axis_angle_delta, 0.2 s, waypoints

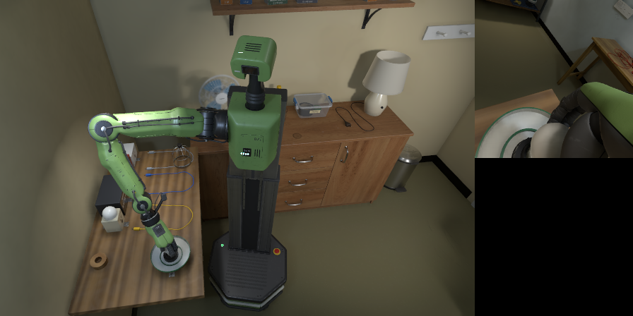R 356 -297 118, -7 -7 -99, 66 74 -10, 46, tips 12 15 124, 24 76 125, 7 77 125, -10 42 56. Base. Camera 886 45 1120, -72 -9 -68, -13 99 0

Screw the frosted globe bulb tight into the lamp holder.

position: -0.1 0.0 0.2; rotation: 0.01 0.04 -1.00 29.5; gripper: 3.2; thumb: 0.4 1.8 -0.2; index: -0.1 -0.9 -0.1; middle: 0.0 -0.8 -0.1; ring: 0.0 0.0 0.0
base: 0.0 0.0 0.0
